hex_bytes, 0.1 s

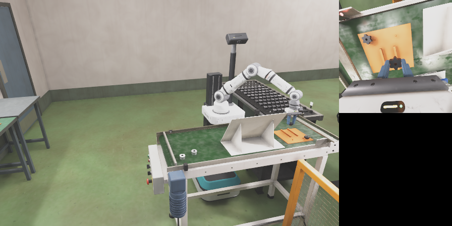R 911 810 1562, 1 100 0, -100 1 -10, 32. Base. Camera 932, -1 41 91, 100 3 0

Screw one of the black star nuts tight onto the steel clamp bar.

6FD8677CE7FD7FF753D29800800800
